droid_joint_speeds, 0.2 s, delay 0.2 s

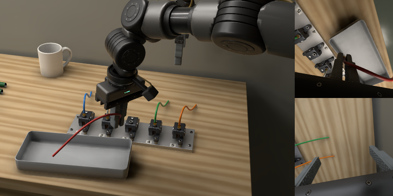R joints 111 -24 135 90 54 19 -155, 579 -257 151, 0 0 -100, 0 -100 0, 110. L joints 95 -7 -132 38 -58 33 -75, 697 91 118, 9 -4 -100, 65 76 3, 7. Torso joints 807. Camera 507 918 753, 12 -82 -55, -99 -17 4

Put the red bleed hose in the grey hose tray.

[-0.01, 0.01, 0.00, -0.01, 0.00, 0.00, 0.00, 0.00, -0.14, -0.06, 0.10, -0.26, -0.15, -0.07, -0.37, 1.00, 0.004]
